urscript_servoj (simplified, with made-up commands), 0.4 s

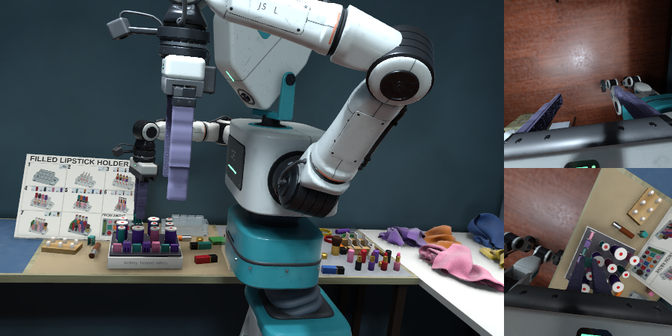R joints 97 90 -96 120 90 -90 13, 347 -418 946, 3 0 -100, 30 -95 1, 17. L joints 13 136 9 100 140 -102 14, 306 398 1241, 0 0 -100, 0 -100 0, 128. Torso joints 375. Base. Camera 354 1068 1390, -22 -96 -18, -97 21 9
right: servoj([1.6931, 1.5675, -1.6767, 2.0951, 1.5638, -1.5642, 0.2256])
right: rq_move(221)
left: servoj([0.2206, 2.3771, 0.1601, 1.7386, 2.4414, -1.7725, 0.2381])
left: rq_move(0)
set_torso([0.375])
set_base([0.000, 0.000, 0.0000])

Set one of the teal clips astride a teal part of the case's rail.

right: servoj([1.6377, 1.7937, -1.7530, 2.3450, 1.4748, -1.4801, 0.5135])
right: rq_move(255)
left: servoj([0.2201, 2.3796, 0.1627, 1.7336, 2.4432, -1.7760, 0.2366])
set_torso([0.374])
